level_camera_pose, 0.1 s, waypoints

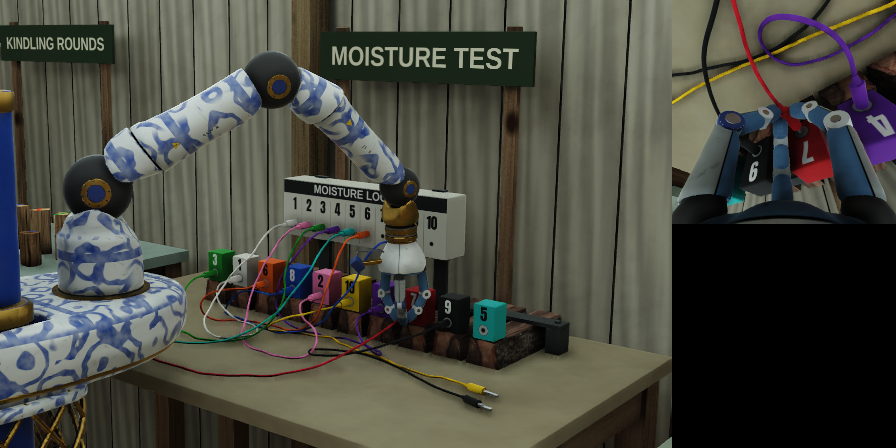R 133 507 1822, 6 100 6, 20 -7 98, 8, tips 0 -12 146, 14 8 146, -8 -1 143. Base. Camera 1364, 0 18 98, 100 -1 0
R533627705506600506520493598008t500500500i500500500m500500500 B500500500

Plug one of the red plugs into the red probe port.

R533627705511599507520490598000t500505498i492497497m504501499
